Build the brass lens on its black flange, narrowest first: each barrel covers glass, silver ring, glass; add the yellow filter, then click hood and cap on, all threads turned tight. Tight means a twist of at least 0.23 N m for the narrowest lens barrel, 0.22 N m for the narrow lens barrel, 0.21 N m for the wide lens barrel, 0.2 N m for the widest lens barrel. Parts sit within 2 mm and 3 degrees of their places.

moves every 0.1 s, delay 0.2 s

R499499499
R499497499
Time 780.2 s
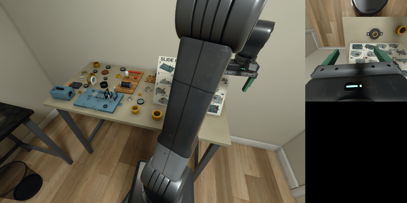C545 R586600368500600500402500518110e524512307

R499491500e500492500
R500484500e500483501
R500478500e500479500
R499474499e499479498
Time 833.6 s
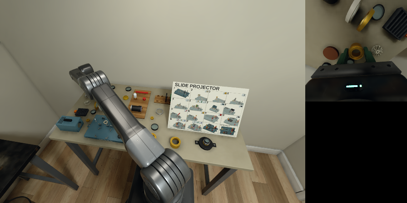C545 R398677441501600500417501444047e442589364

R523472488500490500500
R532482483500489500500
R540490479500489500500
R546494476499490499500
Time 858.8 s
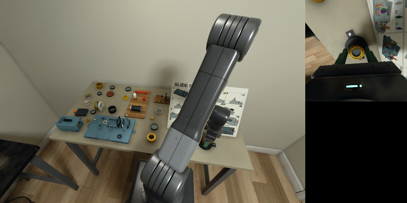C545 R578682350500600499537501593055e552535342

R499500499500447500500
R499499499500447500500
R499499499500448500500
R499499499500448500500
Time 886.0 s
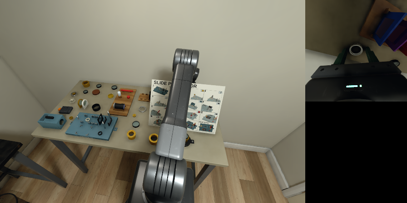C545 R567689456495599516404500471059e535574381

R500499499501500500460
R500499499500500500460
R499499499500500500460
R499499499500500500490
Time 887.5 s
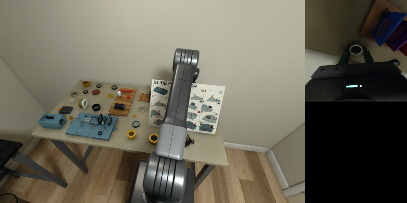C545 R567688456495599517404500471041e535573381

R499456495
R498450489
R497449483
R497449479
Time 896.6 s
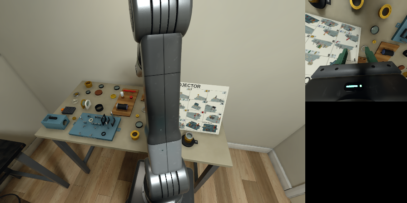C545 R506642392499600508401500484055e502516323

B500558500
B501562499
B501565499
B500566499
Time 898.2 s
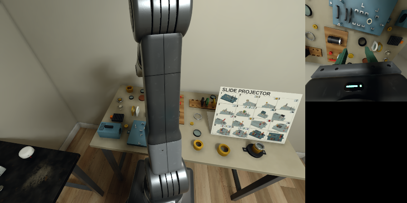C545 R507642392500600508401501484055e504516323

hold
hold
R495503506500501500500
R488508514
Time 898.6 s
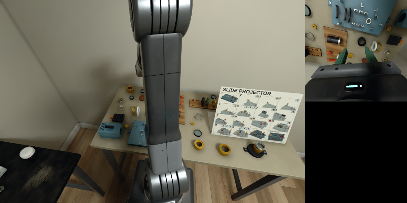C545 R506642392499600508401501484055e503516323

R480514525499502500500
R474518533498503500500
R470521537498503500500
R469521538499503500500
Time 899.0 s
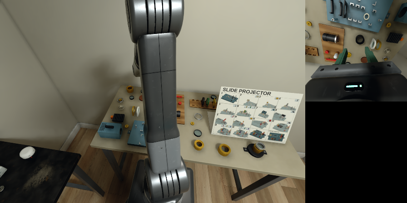C545 R501645398500600508401501486055e500519331

R469521538499503500500
R470521537499503500500
R470521537499503500500
R470520537499503500500
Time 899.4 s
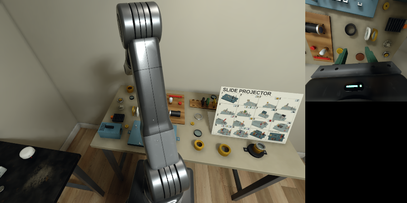C545 R488655415501600504400501491055e491531347

R470520537499503501500
R470521537499503501500
R471521536499503500500
R474521533499503500500
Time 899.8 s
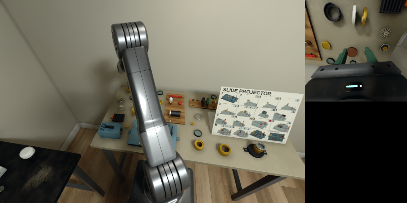C545 R474665432501600502400501495055e483546361

R482520522500502501500
R491516511500502501500
R497508503
hold
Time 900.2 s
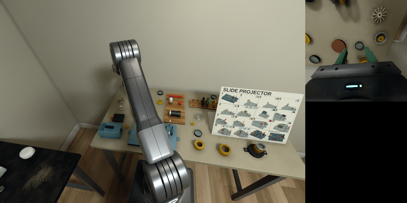C545 R463675446501600499400501500055e476562371

hold
hold
hold
hold
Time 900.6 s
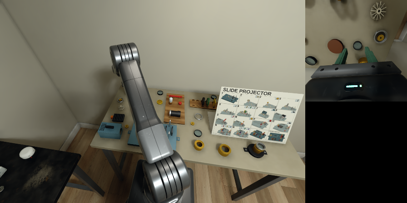C545 R462677448501600500400501501055e475565373

hold
R501498499
hold
hold
R501499499
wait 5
R500504500
R498511500
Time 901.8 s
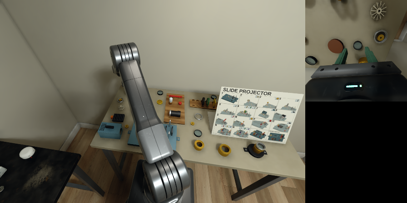C545 R462677448501600500400501501055e475565373

R497518500
R497521501
R499519501
R500513500
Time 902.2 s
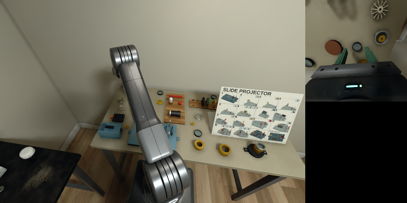C545 R461682448501600499400501501055e474568374

R501506499
hold
hold
R501498499501500500460
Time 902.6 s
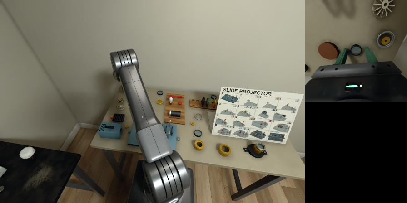C545 R461688448501600499400501501055e473572376

R501499499501500500460
R500499498500500500460
hold
R501499499500500500465
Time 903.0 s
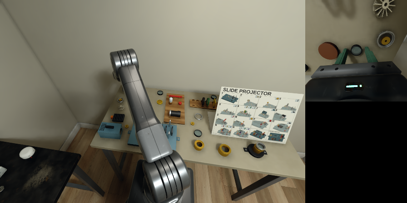C545 R461688448501600500400501501044e473572376

hold
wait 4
R500489499
R501478499
R502464499
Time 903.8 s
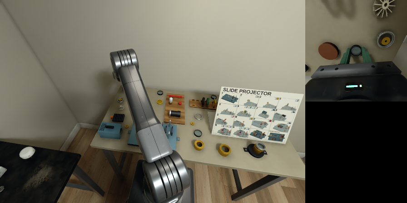C545 R461688448501600500400501501034e473572376

R504456498
R509458493
R517467489
R528478483
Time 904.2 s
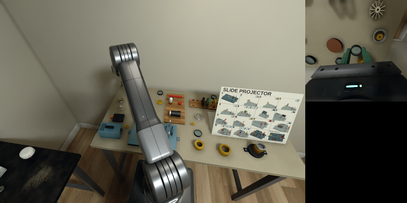C545 R462674448501600500400501501034e475563372

R537486478
R543491475
R545494473
R546495472
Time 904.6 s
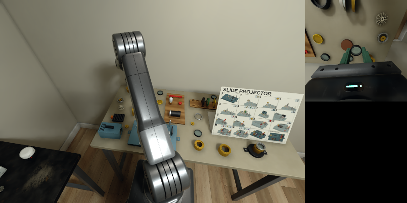C545 R473664441501600500400501501034e482551366

R546495472
R546495472
R547495472
R547495472
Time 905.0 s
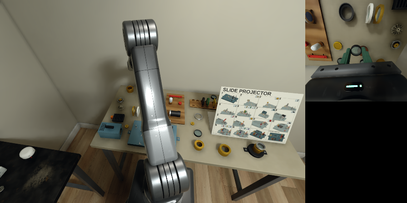C545 R493662429500600500400500501034e493541360

R546496472
R546496472
R546495471
R546495472
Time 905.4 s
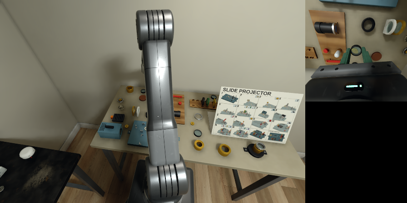C545 R513660417500600500400500501034e503534354

R546496472
R546496472
R546495472
R546495472
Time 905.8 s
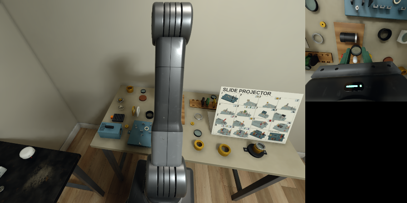C545 R534658405500600500400500501034e514529348

R546496472
R545496473
R545495473
R546495472
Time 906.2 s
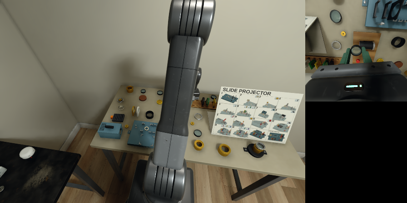C545 R554657393500600500400500501034e524526342

R546495472
R545496472
R545496472
R545495472
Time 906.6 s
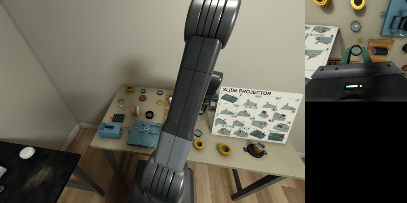C545 R574655381500600500400500501034e535525336

R546495473
R545495473
R545495472
R545496472
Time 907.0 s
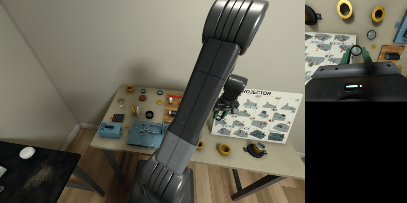C545 R595653368500600500400500501034e545526331

R545496472
R545495473
R544495473
R544495472
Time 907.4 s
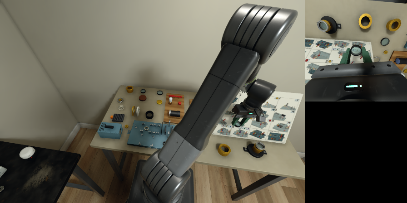C545 R615652356500600500400500501034e556528326

R543497473
R538503477
R530511481
R520521487
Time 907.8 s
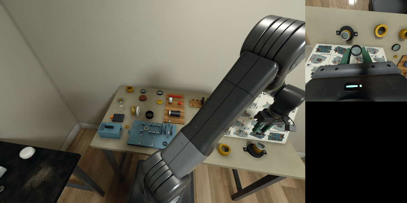C545 R635650344500600500400500501034e567533321

R512528492
R505527496
R500522499
R498512500
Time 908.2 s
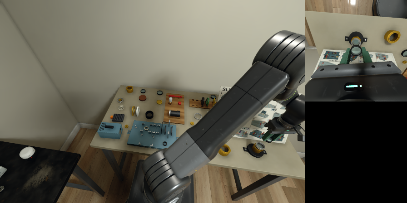C545 R645659338500600500400500501034e577540321

hold
hold
hold
R499499499
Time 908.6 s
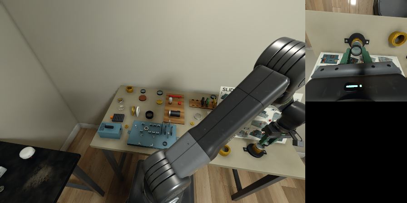C545 R646665338500600500400500501034e579543322

R498499499
hold
R498499500
hold
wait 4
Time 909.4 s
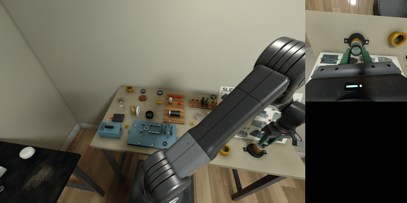C545 R645665338500600500400500501034e579543322

R498505500
R498511501
R499514501
R499513500
R499510500
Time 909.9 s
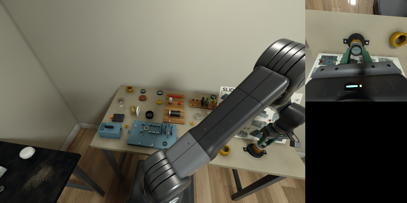C545 R645669338500600500400500501034e580544323

R499507500
hold
hold
R499499499500500500515
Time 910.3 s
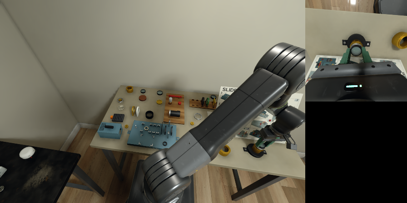C545 R645673338500600500400500501034e582547324

hold
hold
hold
hold
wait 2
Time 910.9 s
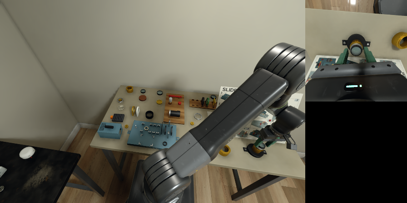C545 R645673338500600500400500501049e582547324

hold
R497491500500498499500
R494483500500496499500
R484481501500494500500
R473485502500492500522
R460492503500491500500
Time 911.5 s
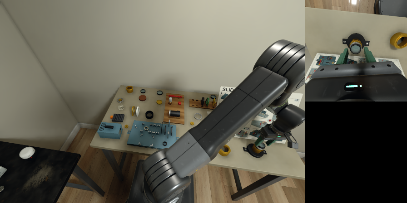C545 R644669338501600500400501498049e580544323

R450499504500492500500
R447503504500492500500
R446504504500491501500
R446504505500491501500
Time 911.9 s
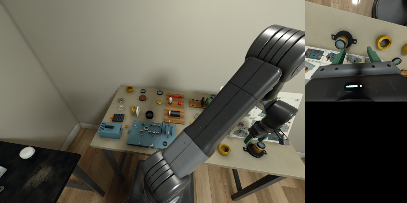C545 R628666340501600500401501485071e570536324

R446504505500492500500
R446504504500492500500
R446504504500492500500
R446504505500492501500
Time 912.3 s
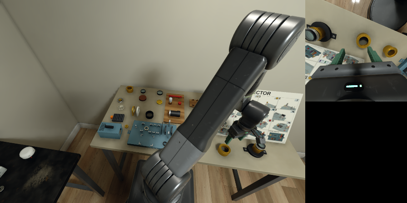C545 R604668342501600500404501472071e559530327

R446505505500491501500
R449506504500491500500
R454508504500491500500
R468510503501493501500
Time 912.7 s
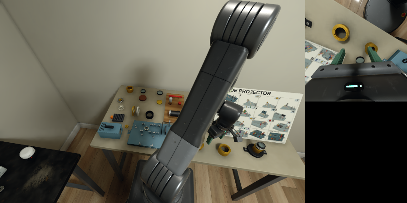C545 R581670345501600500408501460071e547526331

R483511501501496501500
R494507500
R498502500500499500500
hold
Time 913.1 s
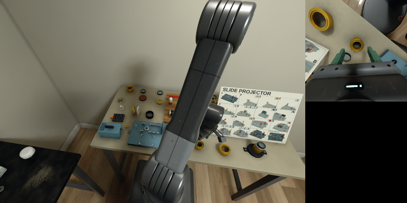C545 R567674346501600500413501451071e541527337

R500500499
hold
hold
hold
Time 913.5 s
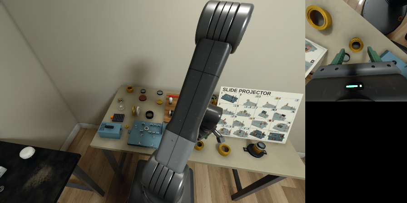C545 R566675346501600500413501450071e541528337

R500500500
hold
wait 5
R500504498
R500510496
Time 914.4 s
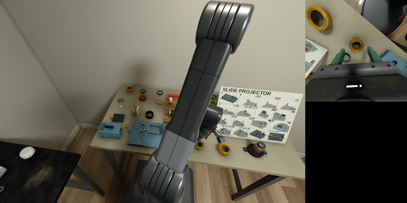C545 R566675346501600500413501450071e541528338

R500517497
R500521499
R500519500
R499513499
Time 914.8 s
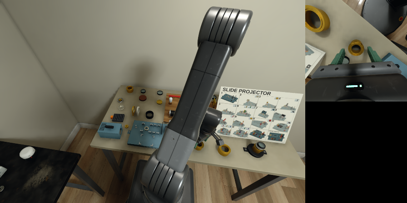C545 R567681345501600500413501450071e545531342

R499506499
hold
hold
R499499499500500500460
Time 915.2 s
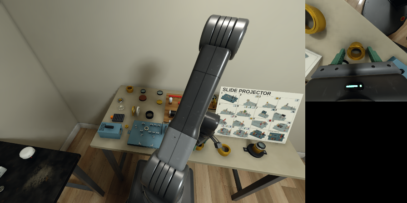C545 R567686345501600500413501450071e548537347

R499499499500500500460
R500499499500500500460
hold
R499500500
R499500500500500500460
R499500499500500500490
R499500499500500500490
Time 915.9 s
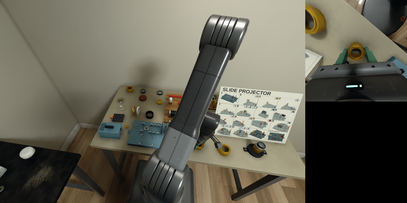C545 R567686345501600500413501450052e548537347

R499500499500500500490
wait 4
R499491500500496500500
R500481500500492500500
R505472499500488500500
R512468498500484500500
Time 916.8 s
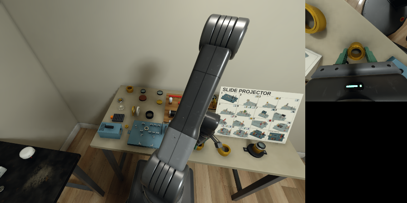C545 R566685345500600500415500448052e547535346

R523471497500482500500
R533477497500482500500
R542484496500482500500
R548490496500482499500
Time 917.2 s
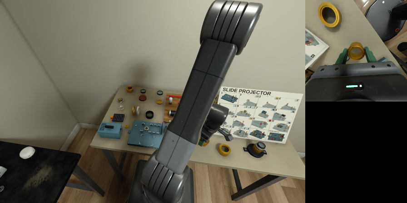C545 R573672345500600500429500430052e544526333

R550492496500482499500
R550491495500481499500
R550491495500482499500
R550491496500482499500
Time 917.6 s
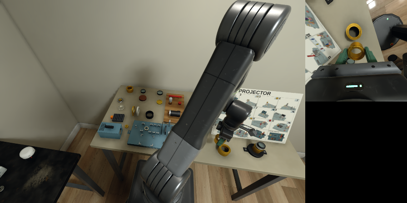C545 R593667343500600501451500413052e552526327

R549492496500482500500
R549491495500482500500
R549491495500482499500
R549491496500482499500
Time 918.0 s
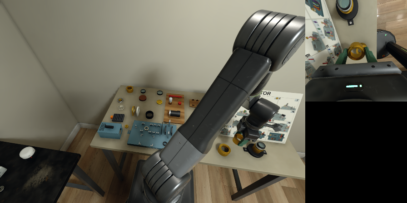C545 R615663341499600501478501403052e562531323

R546493496500482499500
R540497496500482499500
R526503497500486499500
R513507498500491499500
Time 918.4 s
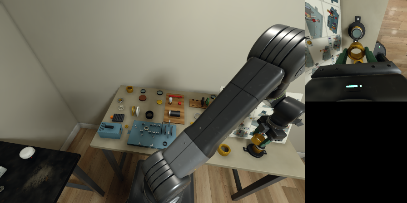C545 R637660339499600501506501400052e573537322

R504504499500495500500
hold
hold
hold
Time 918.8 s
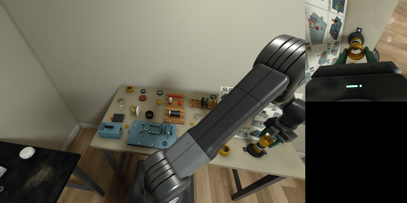C545 R645662338499600500522501402052e578542322

R499499500
hold
R498499500
R498498500
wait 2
